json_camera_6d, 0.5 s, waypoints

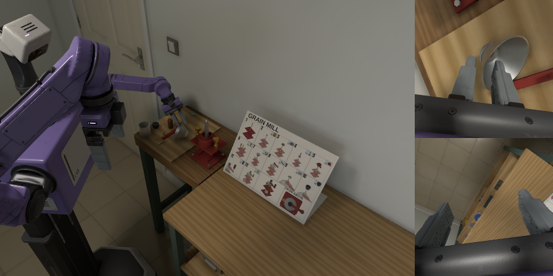R -213 21 715, 1 75 66, 7 -66 75, 94. L -128 -76 1607, 44 81 39, -90 43 11, 26. Base. Camera 1085, -1 -75 -66
{"right": {"position": [-0.213, 0.021, 0.715], "rotation": [-0.998, -0.038, 0.056, 0.067, -0.655, 0.752], "gripper": 0.094}, "left": {"position": [-0.128, -0.076, 1.607], "rotation": [0.083, 0.397, -0.914, -0.895, 0.432, 0.106], "gripper": 0.026}, "base": [0.000, 0.000, 0.000]}

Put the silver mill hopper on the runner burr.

{"right": {"position": [-0.214, 0.021, 0.714], "rotation": [-0.998, -0.038, 0.055, 0.066, -0.656, 0.752], "gripper": 0.094}, "left": {"position": [-0.125, -0.071, 1.609], "rotation": [0.083, 0.397, -0.914, -0.894, 0.434, 0.107], "gripper": 0.000}, "base": [0.000, 0.000, 0.000]}
